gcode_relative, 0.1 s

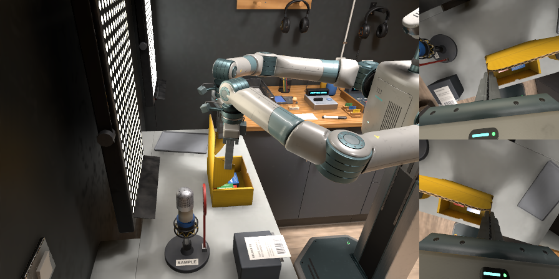R 709 -100 186, 3 0 -100, 18 -98 1, 2. L 708 101 186, 3 0 -100, -18 -98 0, 2. Base. Camera 853 892 754, -9 -86 -51, -100 10 1

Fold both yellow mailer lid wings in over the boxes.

T1 G91 G1 X-4.1 Y2.3 Z-2.7 A0.2 B-2.1 C-2.9 S3.2
T2 G91 G1 X-4.0 Y-2.4 Z-2.7 A-0.1 B-2.1 C3.1 S4.4
